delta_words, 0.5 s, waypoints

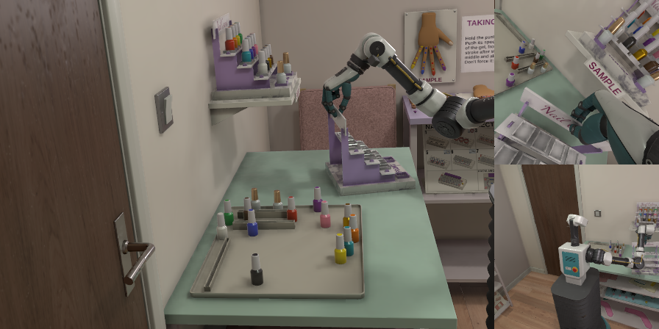R 234 465 1856, -6 100 3, -100 -5 -5, 0, tips 14 39 124, 23 53 125, 6 53 125, -10 43 56, -22 42 51. Base. Camera 691, -3 31 95, 100 8 0

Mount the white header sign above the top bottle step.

R left 1 down 8 away 1 tipnear 1 open 1t500512496i499494498m500493496r500500500l501500500 B500500500
